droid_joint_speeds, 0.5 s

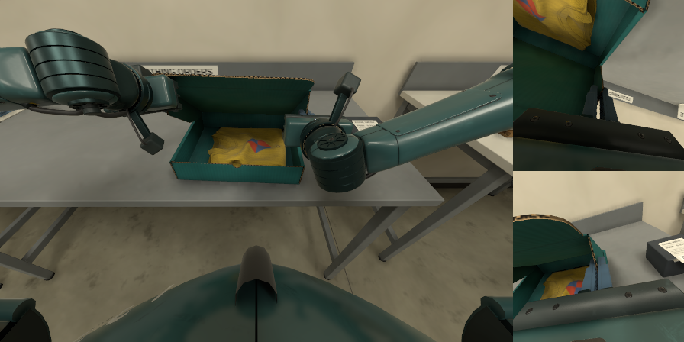R joints 116 33 -116 137 -158 93 115, 486 -109 165, 98 -2 -19, -3 -100 -2, 2. L joints 114 56 -95 131 -125 79 86, 493 195 181, 82 1 -57, -8 99 -10, 7. Torso joints 272. Base. Head 0 45. Camera 111 0 362, 71 0 -71, 0 -100 0

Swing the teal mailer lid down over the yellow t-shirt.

[0.22, -0.27, -0.47, 0.04, -0.18, 0.08, 0.51, 1.00, -0.07, 0.05, -0.06, 0.12, -0.20, -0.02, 0.12, 0.93, 0.000, 0.000, 0.000, 0.000, 0.00, 0.00]
